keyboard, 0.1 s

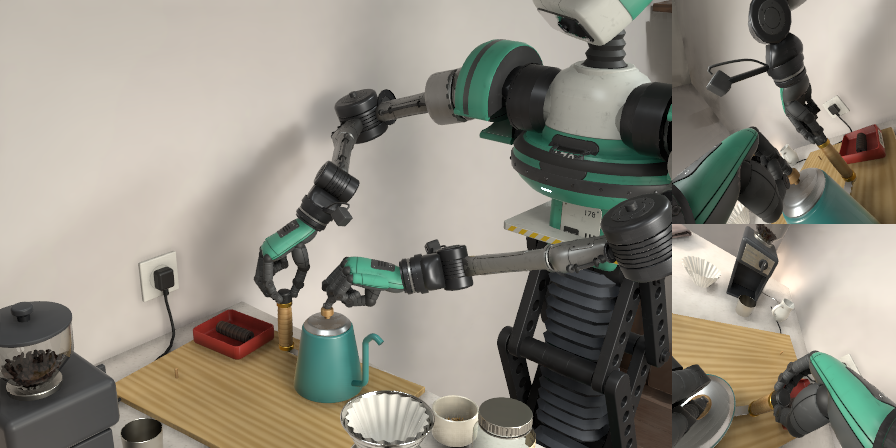R -101 651 1322, 0 100 0, -96 0 -26, 16, tips 12 30 123, 24 59 124, 7 63 125, -10 43 55, -22 42 50. L -17 639 1251, -65 76 4, 76 65 -5, 0, tips 21 -44 80, 17 -51 125, 6 -44 75, -10 -40 66, -22 -39 60. Base. Camera 811, 0 37 93, 100 1 0

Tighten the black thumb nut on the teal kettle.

R> e4 x15
